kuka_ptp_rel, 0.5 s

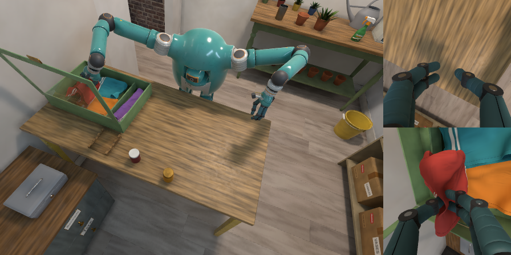R joints 105 112 -87 109 76 -98 -61, 380 -598 182, -9 -53 -84, 14 83 -54, 0, tips 0 -11 145, 12 4 147, -12 5 146. L joints 96 118 -62 125 -65 75 -136, 391 363 223, 21 -17 -96, -96 -22 -17, 25, tips 0 22 146, 12 -20 147, -12 -21 146. Torso joints 419. Base. Camera 1131 89 1021, -58 -4 -81, -20 98 9

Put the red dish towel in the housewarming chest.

R: PTP_REL {A1 -1.65, A2 -2.66, A3 -0.49, A4 3.48, A5 -0.56, A6 0.00, A7 6.38}
L: GRIP(25.7)
